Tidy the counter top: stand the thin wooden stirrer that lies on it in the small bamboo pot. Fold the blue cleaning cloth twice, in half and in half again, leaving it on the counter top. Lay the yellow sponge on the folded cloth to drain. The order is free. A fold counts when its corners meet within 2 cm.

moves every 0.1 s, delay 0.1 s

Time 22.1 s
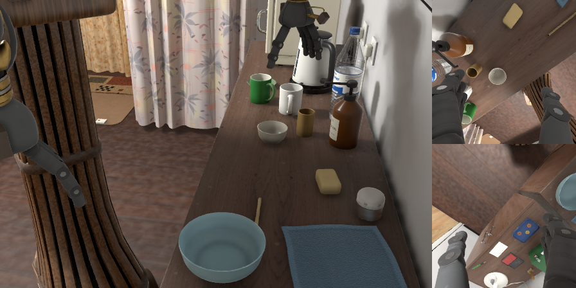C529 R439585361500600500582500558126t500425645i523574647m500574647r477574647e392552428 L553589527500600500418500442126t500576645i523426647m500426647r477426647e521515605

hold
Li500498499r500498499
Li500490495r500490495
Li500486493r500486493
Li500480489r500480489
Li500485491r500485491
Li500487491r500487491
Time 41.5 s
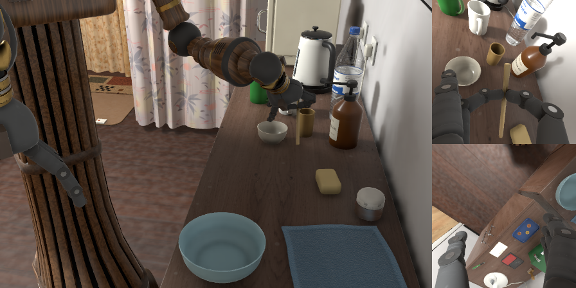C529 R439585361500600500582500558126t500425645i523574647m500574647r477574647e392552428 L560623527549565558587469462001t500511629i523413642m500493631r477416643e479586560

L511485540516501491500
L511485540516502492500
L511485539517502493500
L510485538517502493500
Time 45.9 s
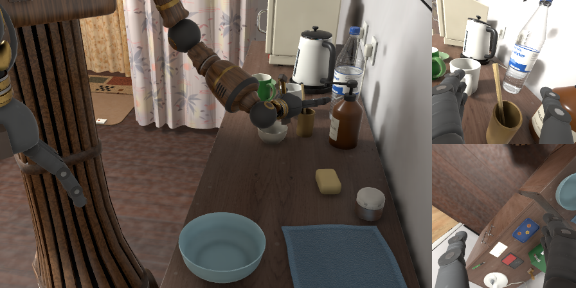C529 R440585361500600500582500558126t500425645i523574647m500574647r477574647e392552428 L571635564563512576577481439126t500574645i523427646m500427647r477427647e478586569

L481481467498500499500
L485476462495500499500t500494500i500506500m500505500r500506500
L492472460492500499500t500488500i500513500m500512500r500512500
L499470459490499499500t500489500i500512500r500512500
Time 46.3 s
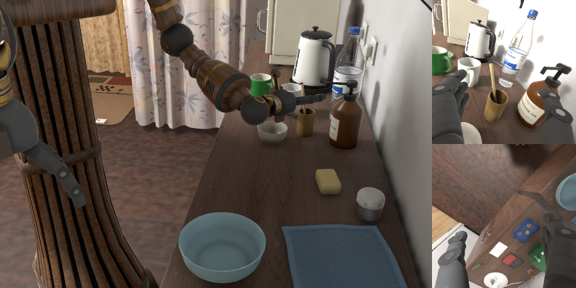C529 R439585361500600500582500558126t500425645i523574647m500574647r477574647e392552428 L564626549564516575577477440122t500571645i523431647m500431647r477431647e473588566

L503469460489499499500t500494500i500499500m500499500r500499500
L503469460489500499500t500499501i500500501m500499500r500499500
L503468461489500500500t500502500i500503500m500504500r500503500
L503467461489500500500t500499500i500504500m500504500r500504500
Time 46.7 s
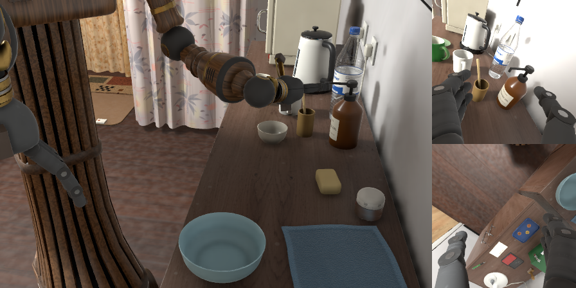C529 R440586361500600500582500558126t500425645i523574647m500574647r477574647e392552428 L565613531563528572577467445110t500564646i523437647m500436647r477436647e474588556

L503467461489500500500t500497499i500503499m500503499r500504499
L503467462489500501500t500499500i500499500m500499500r500499500
L503467462489501502500t500496500i500501500m500501500r500501500
L502467462489502502500t500498500m500502500r500501500
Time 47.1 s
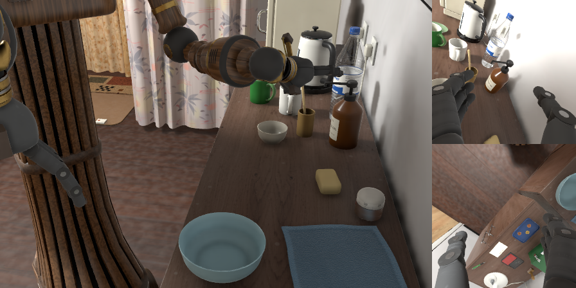C529 R439585361500600500582500558126t500425645i523574647m500574647r477574647e392552428 L567598513563541566577459452105t500562646i523440647m500440647r477440647e478586544

L502467462489502502500t500498500i500502500m500502500
L501467462489502503500t500501500i500501500m500500499
L501467462489502503500t500499500m500501500r500501500
L501469463489503503500t500501499
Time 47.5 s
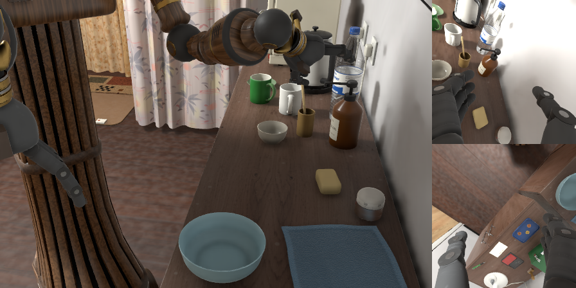C529 R439585361500600500582500558126t500425645i523574647m500574647r477574647e392552428 L568584495563554556578454457101t500560646i523442647m500441647r477442647e482580530

L501472466490503503500t500498500i500501500m500502500r500501500
L501476471492503503500t500500499m500501500r500500499
L500481478494503503500r500499500
L500486485496503502500m500499500r500499500
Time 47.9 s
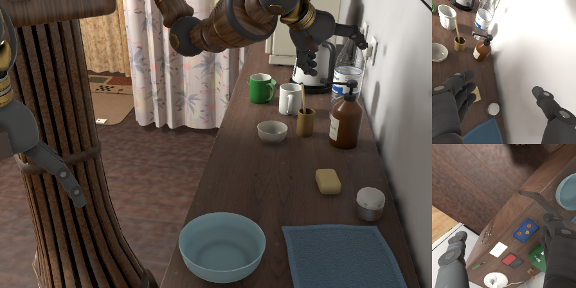C529 R439586361500600500582500558126t500425645i523574647m500574647r477574647e392552428 L568572481562564545578452460099t500559645i523442647m500443647r477442646e485573518

L500493493
hold
hold
hold
R500502500 L500503501
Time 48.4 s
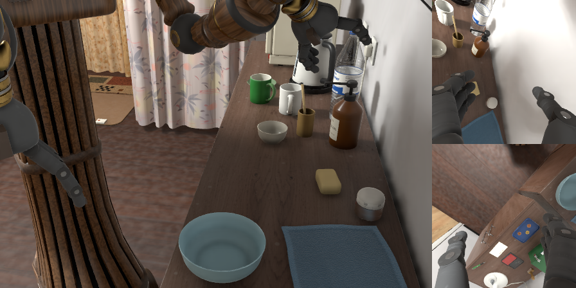C529 R439586361500600500582500558126t500425645i523574647m500574647r477574647e392552428 L568570478563565543578452460100t500560645i523442647m500442647r477441646e486570515

R500507500e500507500 L499507500e500508500
R499512500e500514500 L499512500e500513499
R500515500e500518500 L500515500e501517499
R500519500e500519500 L501519500e501519500
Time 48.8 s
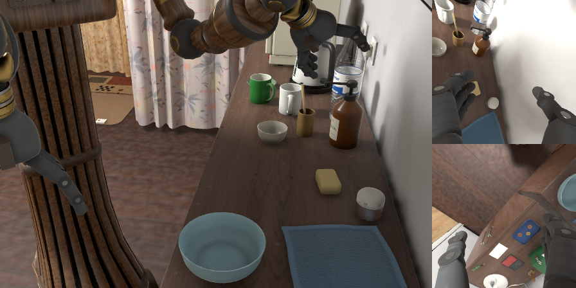C529 R439590361500600500582500558126t500425645i523574647m500574647r477574647e392555428 L568574478563565543578452460100t500560645i523442647m500442647r477441646e486574515

R500523500e500521501 L500523500e500521501
R500525500e499522501 L499525501e499522501
R500523501e500522501 L499523501e499522501
R499520501e500521500 L500520500e500520500
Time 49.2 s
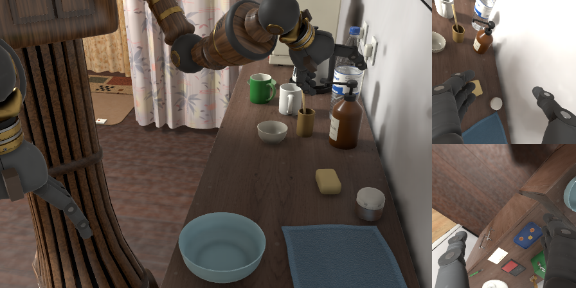C529 R439600361500600500582500558126t500425645i523574647m500574647r477574647e392565428 L568585478562565543578452460100t500560645i523442647m500442647r477441646e486583515

R500519500e500520500 L500519500e501519500
R500519500e500520500 L500519500e500520500
R500520500e500520500 L500520500e500520500
R500519500e500520500 L500519500e500520500
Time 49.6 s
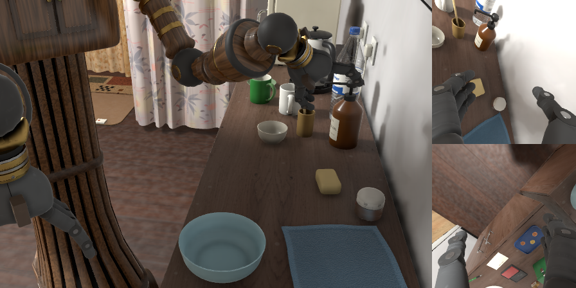C529 R439609361500600500582500558126t500425645i523574647m500574647r477574647e392574428 L568594478563565543578452460100t500560645i523442647m500442647r477441646e486592515

R500519501e500520500 L499519501e500520500
R499518501e500520500 L499519501e500520500
R499518500e500520500 L500518500e501519500
R500520500e500520500 L500519500e501520500
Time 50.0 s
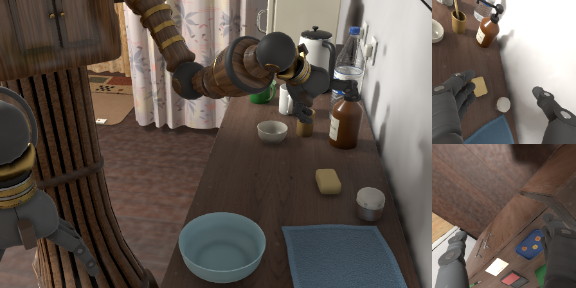C529 R439618361500600500582500558126t500425645i523574647m500574647r477574647e392583428 L568603478563565543578452460100t500560645i523442647m500442647r477441646e486601515

R500521500e500520500 L500521500e500520500
R500519500e500520500 L500520500e500520500
R500519500e500520500 L500519501e500520500
R500520501e500520500 L500519501e500520500
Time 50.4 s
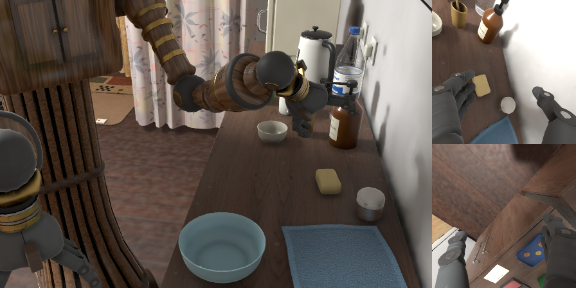C529 R439627361500600500582500558126t500425645i523574647m500574647r477574647e392592428 L568612478563565543578452460100t500560645i523442647m500442647r477441646e486610515

R500518501e500520500 L500518500e500519500
R500519500e500520500 L499519500e500520500
R500519500e500520500 L499519500e500520500
R499519500e500520500 L500519500e500520500
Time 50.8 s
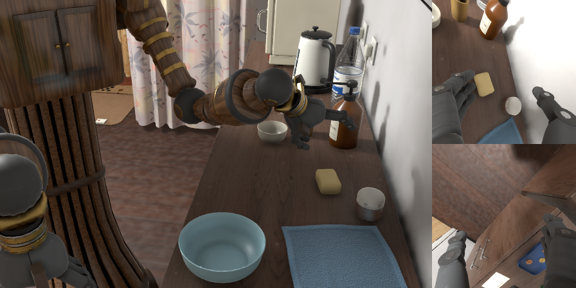C529 R440636361500600500582500558126t500425645i523574647m500574647r477574647e392601428 L568621478563565543578452460100t500560645i523442647m500442647r477441646e486619515

R499519500e500520500 L500519500e501520500
R500520500e500520500 L500520501e500520500
R500519500e500520500 L500520501e500520500
R500517501e500520500 L500517500e501519499
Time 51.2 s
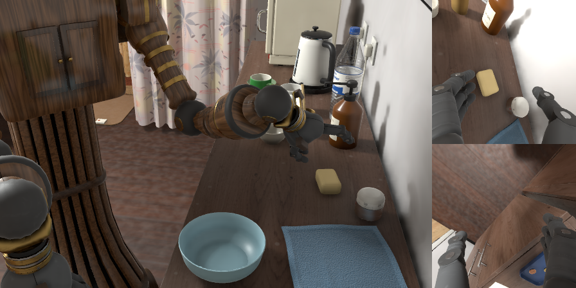C529 R439645361500600500582500558126t500425645i523574647m500574647r477574647e392610428 L568630478563565543578452460100t500560645i523442647m500442647r477441646e486628515

R500513501e501518499 L500513500e502518498
R500509500e501512499 L499508500e501513499
R500504500 L499504501
hold
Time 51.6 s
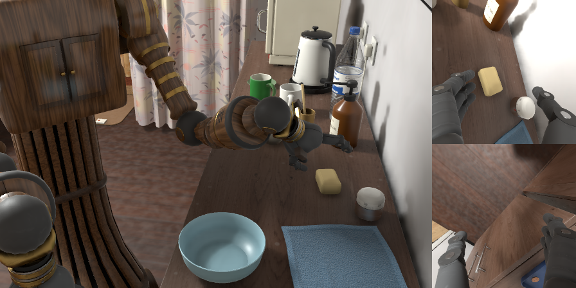C529 R440651361500600500582500558126t500425645i523574647m500574647r477574647e392617428 L568635478563565543578452460100t500560645i523442647m500442647r477441646e486635515

hold
L500501500
hold
hold
